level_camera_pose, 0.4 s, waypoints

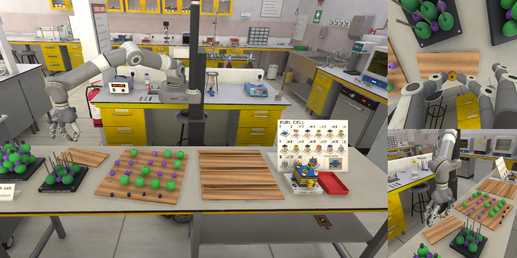R -643 625 980, 0 100 -1, -95 0 33, 19, tips 0 -23 175, 30 98 175, 0 19 177, -30 98 175. Base. Camera 775, 2 49 87, 100 -3 0
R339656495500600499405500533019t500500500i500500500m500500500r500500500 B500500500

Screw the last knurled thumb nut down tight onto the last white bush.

R342649495500600500402500520004t500507498i500496501m500490496r500497501
